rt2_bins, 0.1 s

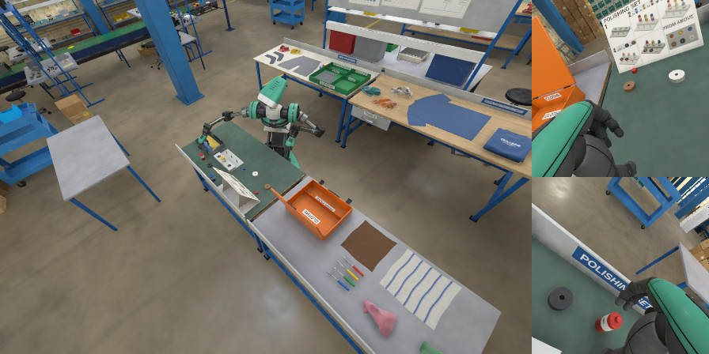R 520 -621 181, -5 -6 -100, 80 -60 0, 60, tips 15 9 125, 24 84 126, 6 84 125, -10 40 66, -21 39 59. L 450 203 183, 6 -19 -98, -98 19 -9, 23, tips 15 -21 124, 15 -73 125, 6 -43 74, -10 -40 66, -21 -39 60. Base. Camera 1900 559 1656, -58 -25 -78, -25 96 -12

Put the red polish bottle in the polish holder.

0 129 121 126 129 126 127 94 128 128 128 128 128 128 128 128 128 128 128 128 128 128 128 128 128 128 128 128 128 196 128 128 128 128 128 128 128 128 128 128 128 128 128 128 128 128 128 128
